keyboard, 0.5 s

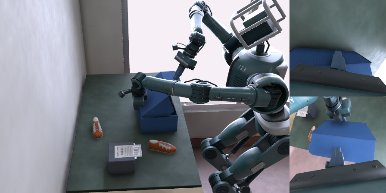R 150 841 1477, -45 87 -22, -46 -1 89, 0. L -47 999 1452, -10 94 32, -10 -33 94, 0. Base. Camera 1073, 0 54 84, 100 0 0

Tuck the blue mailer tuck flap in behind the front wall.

R> f43 L> d1 s1
